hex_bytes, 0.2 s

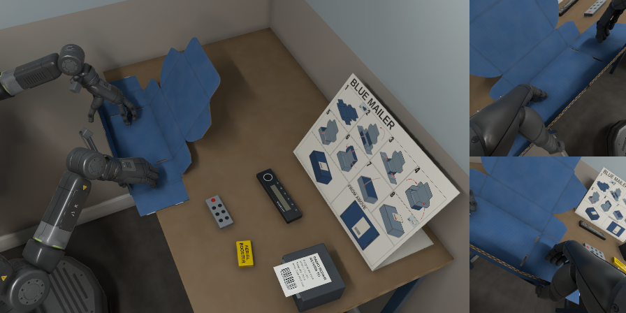R -275 1054 757, -7 98 16, 92 0 40, 56, tips 15 11 125, 21 82 125, 4 82 125, -12 83 122, -27 85 109. L -389 1052 987, -16 97 -19, -97 -19 -12, 96, tips 15 9 123, 21 -101 126, 2 -123 120, -12 -106 122, -28 -104 103. Base. Camera 1941, 0 78 62, 100 0 0

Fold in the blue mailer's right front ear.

8B49768348068038086BD8008008008008008008008008008008008008008008008017F98018008008000008007EE80E800800800803820819800800800800800800800800800
